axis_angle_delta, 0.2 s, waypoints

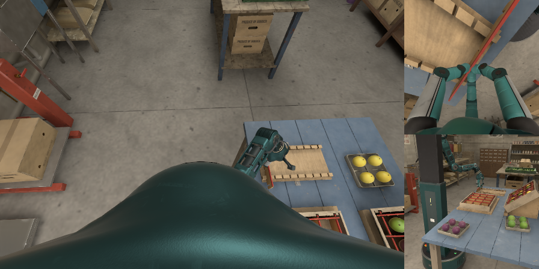R 387 -303 59, 0 0 -100, -3 100 0, 1, tips 0 -12 153, 7 4 150, -6 4 152. Base. Camera 94 -1 868, 47 -1 -88, -1 -100 0

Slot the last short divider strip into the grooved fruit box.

position: 0.0 0.0 0.6; gripper: 1.8; thumb: 0.0 2.3 -1.5; index: -2.3 -1.3 -1.9; middle: 2.5 -1.5 -2.2
base: 0.0 0.0 -0.1
